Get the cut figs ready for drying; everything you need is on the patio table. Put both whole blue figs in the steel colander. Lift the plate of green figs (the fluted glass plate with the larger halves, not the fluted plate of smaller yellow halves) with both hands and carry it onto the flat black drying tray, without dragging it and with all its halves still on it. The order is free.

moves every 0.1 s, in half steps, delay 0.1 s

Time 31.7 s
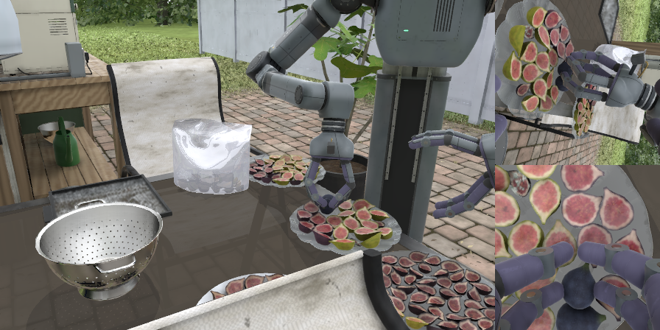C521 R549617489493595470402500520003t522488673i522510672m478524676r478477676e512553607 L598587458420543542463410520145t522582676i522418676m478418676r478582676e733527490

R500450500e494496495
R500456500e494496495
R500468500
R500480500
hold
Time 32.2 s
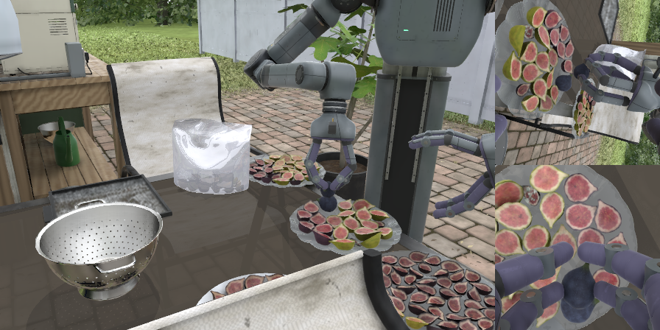C521 R549605489494595470402500520003t522488673i522510672m478524676r478477676e510551606 L598587458420543542463410520145t522582676i522418676m478418676r478582676e733527490

R500498500
hold
hold
R491498495498502500500
R479494490498506500500
R460488481496510502500
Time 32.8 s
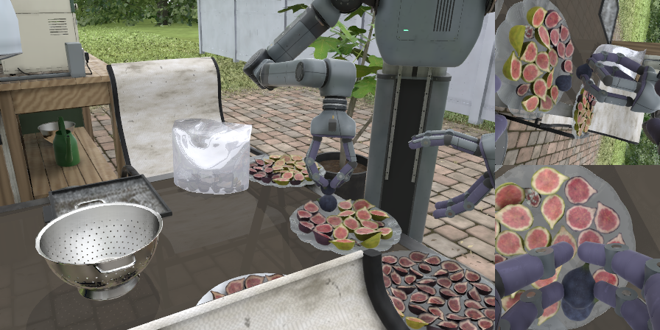C521 R548603488493595469402500520003t522488673i522510672m478524676r478477676e510551606 L598587458420543542463410520145t522582676i522418676m478418676r478582676e733527490

R443482473494514503500
R425478465492520503500e497498494
R416476460491524505500e499502490
R412474458491524505500e496500485
R410472458489524505500e496500481
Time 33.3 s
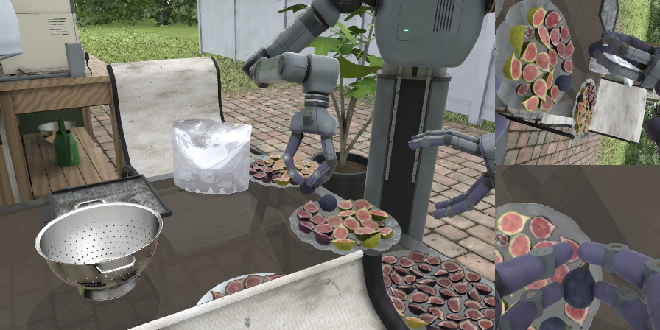C521 R531599480486593466406499535003t522488673i522510672m478524676r478477676e509550604 L598587458420543542463410520145t522582676i522418676m478418676r478582676e733527490

R410474458489524507500e496502479
R410474458489524507500e497502475
R410476458491522505500e497502473
R410480458491520505500e497502472
R410484456491518507500e497500470
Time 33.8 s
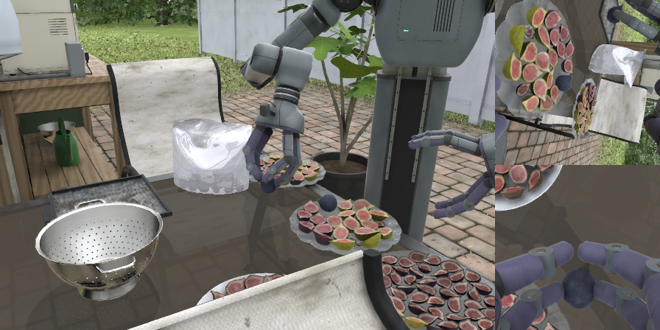C521 R506592469474589462416499555003t522488673i522510672m478524676r478477676e508550598 L598587458420543542463410520145t522582676i522418676m478418676r478582676e733527490

R408486455491516507500e495500469
R408488455491512505500e496498467
R408494457491510505500e498498468
R408496457491508505500e498496466
R408500457493506505500e496496461
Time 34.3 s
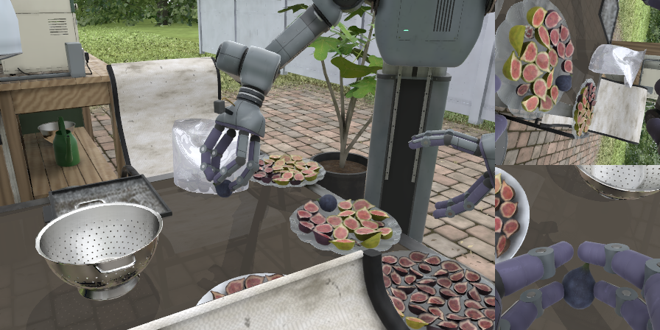C521 R480588457465585460425500566003t522488673i522510672m478524676r478477676e507550588 L598587458420543542463410520145t522582676i522418676m478418676r478582676e733527490

R408502455493504505500e493490459
R408506455493502505500e482474462
R406506457493500507500e482472462
R404508459e493482455
R408508457495498506500e502488446
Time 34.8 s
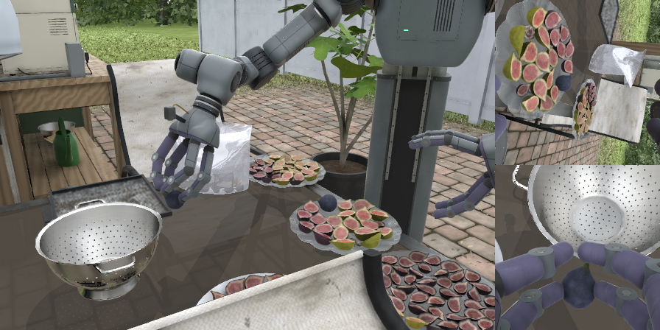C521 R454589445460581457427500569003t522488673i522510672m478524676r478477676e504546577 L598587458420543542463410520145t522582676i522418676m478418676r478582676e733527490

R410508456493500505500e502484444
R420508461493500505500e494472449
R433506468495500506500e493470457
R452502479
R473500487498498504500
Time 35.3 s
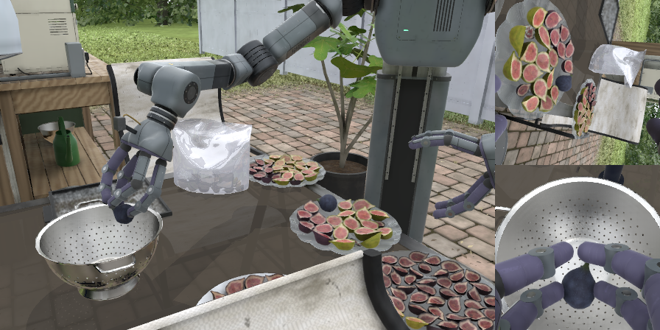C521 R431591434457578454427500569003t522488673i522510672m478524676r478477676e503539562 L598587458420543542462410520145t522582676i522418676m478418676r478582676e733527490

R489500495
hold
hold
R500498500
hold
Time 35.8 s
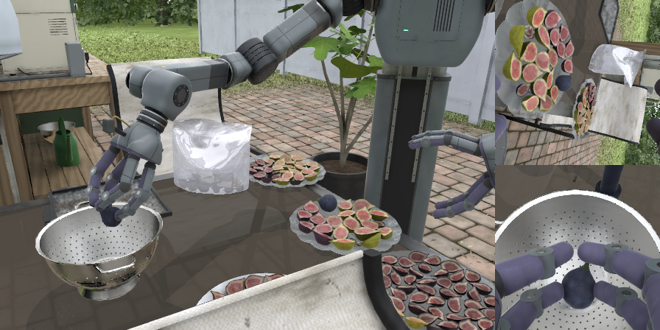C521 R427591432456577453427500568003t522488673i522510672m478524676r478477676e503538559 L598587458420543542463410520145t522582676i522418676m478418676r478582676e733527490

hold
R500498498
hold
R500498500
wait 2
R498508498
R496518496
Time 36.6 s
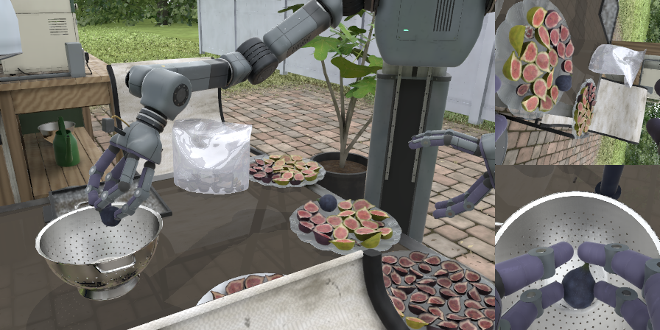C521 R427591432456577453427500568003t522488673i522510672m478524676r478477676e503538559 L598587458420543542463410520145t522582676i522418676m478418676r478582676e733527490

R495536493
R493550491
R491560489e507492473
R489560489
R489554493
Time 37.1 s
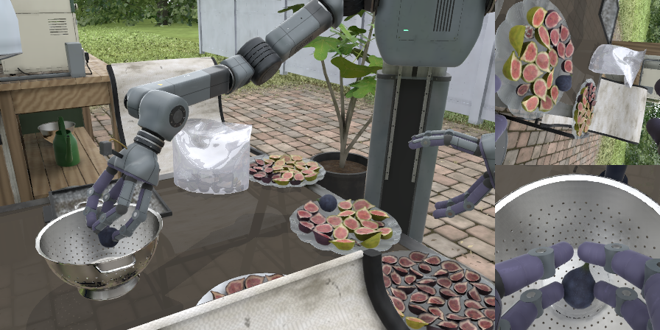C521 R425604429456577453427500568003t522488673i522510672m478524676r478477676e505538553 L598587458420543542463410520145t522582676i522418676m478418676r478582676e733527490

R493544493
R495534493
R496530496e507486475
R496524496e504486478
R494516497e506490481
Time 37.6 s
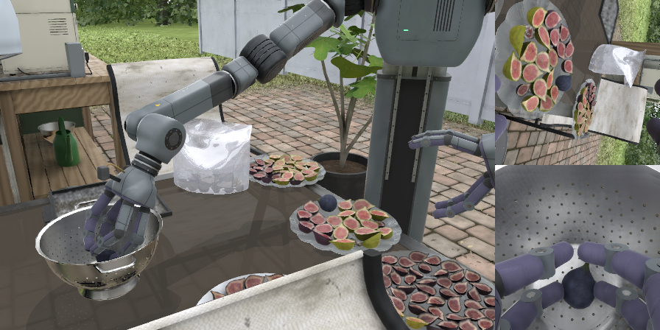C521 R423615428456577453427500568003t522488673i522510672m478524676r478477676e508535545 L598587458420543542463410520145t522582676i522418676m478418676r478582676e733527490

R498510500
hold
hold
hold
Rt500499500i500501500r500512496
Rt500495501i500506502m500493498r500507498
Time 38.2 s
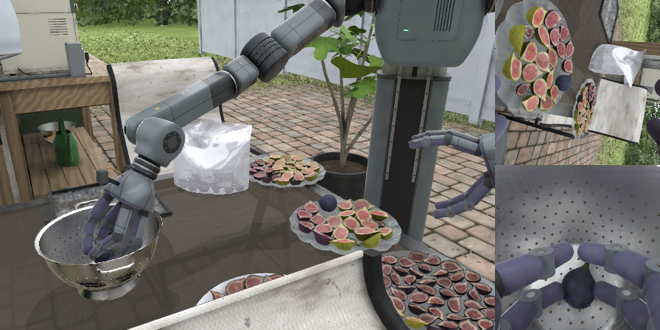C521 R423616427456576453427500568003t522488673i522510672m478524675r478478675e509534542 L598587458420543542463410520145t522582676i522418676m478418676r478582676e733527490

Rt500486502i500516503m500502499r500497499
Rt500481502i500522503m500509500r500490500
Rt500484502i500518503m500510501r500489501
Rt500492501m500508501r500490501
Rm500503500r500496500
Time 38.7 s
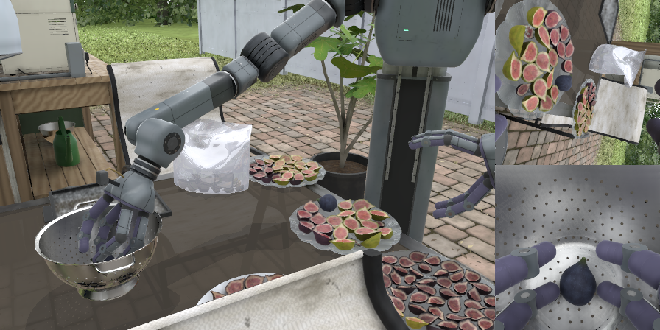C521 R423616427456577453427500568041t522469676i522529675m478531676r478470676e509534542 L598587458420543542463410520145t522582676i522418676m478418676r478582676e733527490

hold
R500496500r500501500
R502488502
R504476504
R507454509
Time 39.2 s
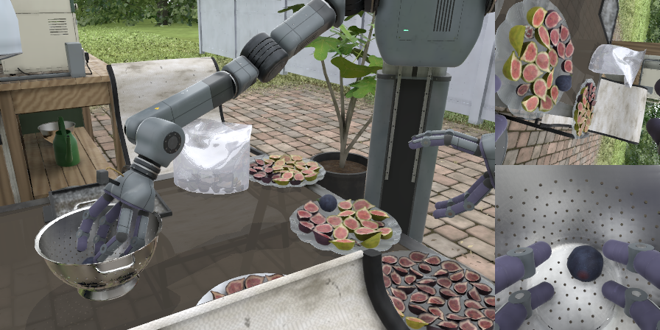C521 R423615427456577453427500568047t522467676i522533676m478534676r478466676e509534544 L598587458420543542463410520145t522582676i522418676m478418676r478582676e733527490

R511432511
R515418514
R514412516
R514412516500500498500
R520416518500502498500
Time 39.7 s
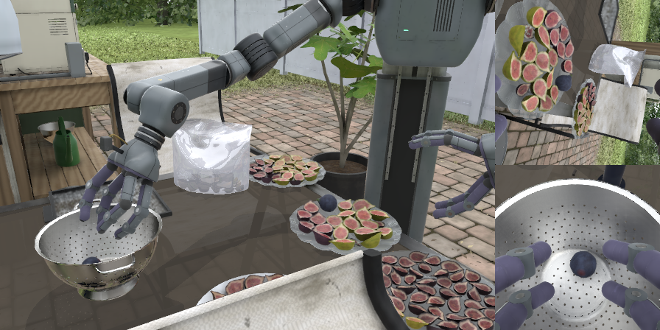C521 R426597431456576453427500568047t522467676i522533676m478534676r478466676e502535557 L598587458420543542463409520145t522582676i522418676m478418676r478582676e733527490

R541434529502506496500
R564458541505510494500e484500553
R581484549505514492500
R589502552505516491500
R593510553507516491500
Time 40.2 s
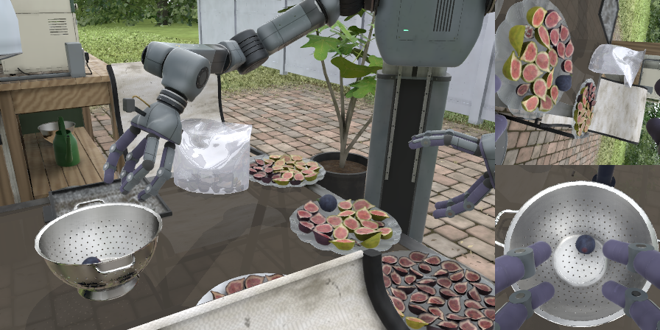C521 R440583440455578457432501573047t522467676i522533676m478534676r478466676e496533571 L598587458420542542463409520145t522582676i522418676m478418676r478582676e733527490

R593510553507516491500
R593510553507516491500
R592512555509518491500
R594512555509516491500e502508522
R593512553507516491500
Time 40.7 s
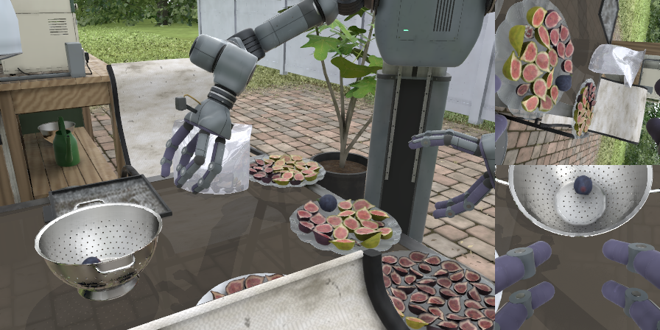C521 R465586454455584468444501583047t522467676i522533676m478534676r478466676e494532582 L598587458420543542463409520145t522582676i522418676m478418676r478582676e733527490

R593514553507516489500
R590516554507516489500
R591518552507514489500
R593520553505514491500
R593520553505514491500e511518513
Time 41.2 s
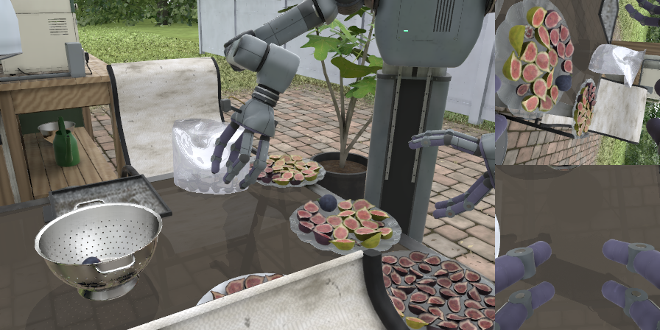C521 R490590469459589479456501590047t522467676i522533676m478534676r478466676e495534587 L598587458420543542463410520145t522582676i522418676m478418676r478582676e733527490

R591522552505512489500e515522512
R591524552505512489500
R591524552505512489500
R589524552505512489500
R589524552505510489500e509514505
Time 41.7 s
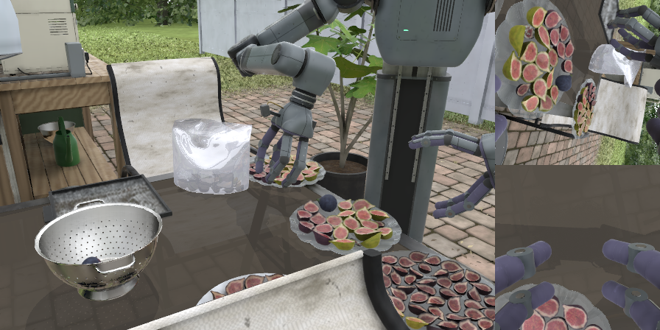C521 R515596483465593486467501594047t522467676i522533676m478534676r478466676e498538591 L598587458420543542463410520145t522582676i522418676m478418676r478582676e733527490

R591526552505510489500e504506500
R587524550505510489500
R577522547505510491500
R568520540503508492500e510514501
R549514528503506494500e500502496
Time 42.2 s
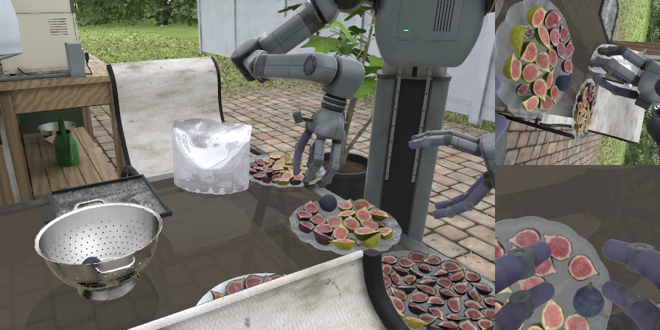C521 R539603497473596493476500597047t522467676i522533676m478534676r478466676e501542592 L598587458420543542463410520145t522582676i522418676m478418676r478582676e733527490

R528508517503504494500e497496494
Re496496498
R504500502
hold
hold
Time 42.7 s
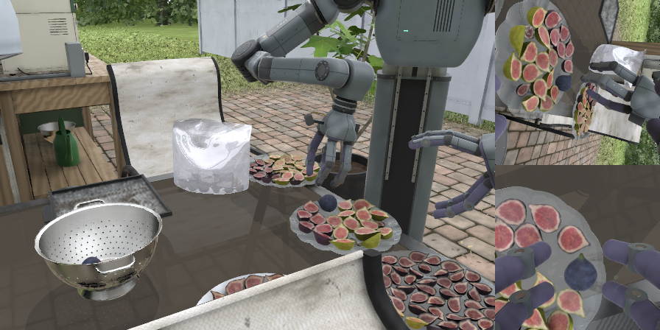C521 R547605502476597495479500598047t522467676i522533676m478534676r478466676e501542592 L598587458420543542463410520145t522582676i522418676m478418676r478582676e733527490

hold
hold
R500502498
hold
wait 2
R500508502t500494500i500506500m500505500r500494500
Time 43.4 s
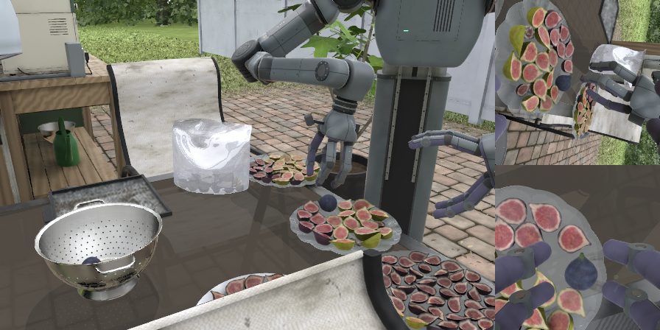C521 R547605501477597495479500598047t522467676i522533676m478534676r478466676e501543591 L598587458420543542463410520145t522582676i522418676m478418676r478582676e733527490

R500518504
R502534504
R503546506r500498500
R503548506
R502540504
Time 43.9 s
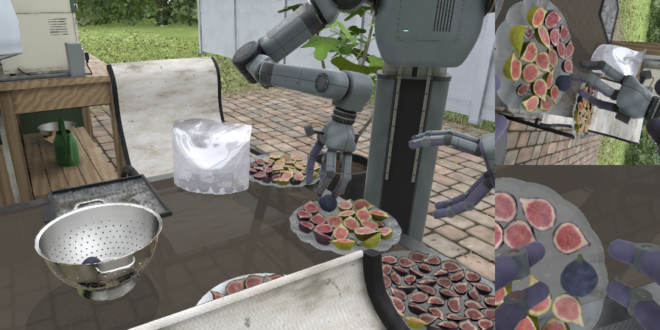C521 R547613503477597495479500598059t522461676i522539676m478538676r478461676e502544592 L598587458420543542463410520145t522582676i522418676m478418676r478582676e733527490

R500534502
R500530502
R500524500
R500518500
R502510500
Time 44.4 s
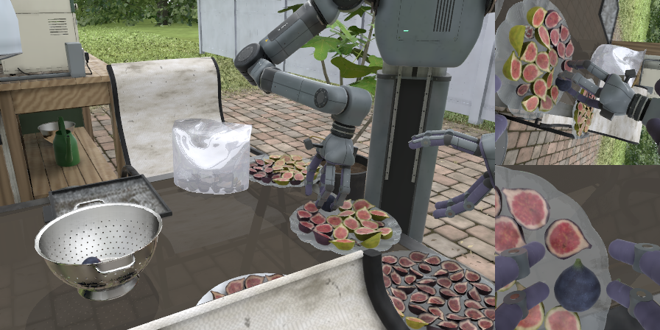C521 R547622503477597495479500598059t522461676i522539676m478538676r478461676e503545593 L598587458420543542463410520145t522582676i522418676m478418676r478582676e733527490

hold
hold
R500500500
Rt500504500i500495500m500496500r500504500
R500500500500500502500t500512500i500487500m500489500r500512500
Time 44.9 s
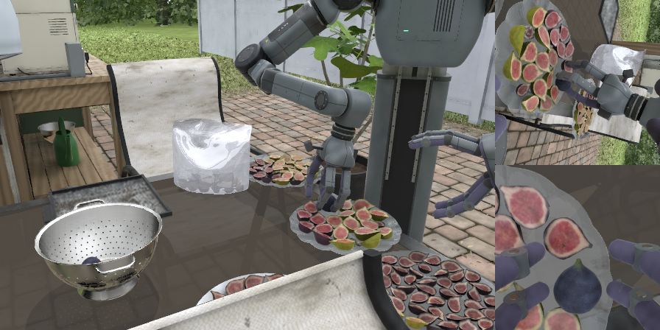C521 R548623503477597495479500598059t522461676i522539676m478539676r478461676e503546593 L598587458420543542463410520145t522582676i522418676m478418676r478582676e733527490

Rt500512500m500501500r500512500
R500500500t500512500i500487500m500501500r500512500
Rt500500499i500499499m500495499r500501499
Rt500500498i500497497m500489498r500503498
Rt500502498i500494497m500484497r500507497
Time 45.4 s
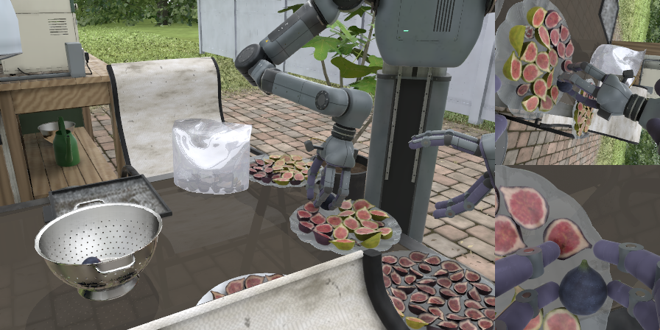C521 R548623503476597495479500598032t522474676i522525676m478538676r478472676e503546593 L598587458420543542463410520145t522582676i522418676m478418676r478582676e733527490

Rt500505498i500493497r500509497
hold
hold
Ri500499500
hold
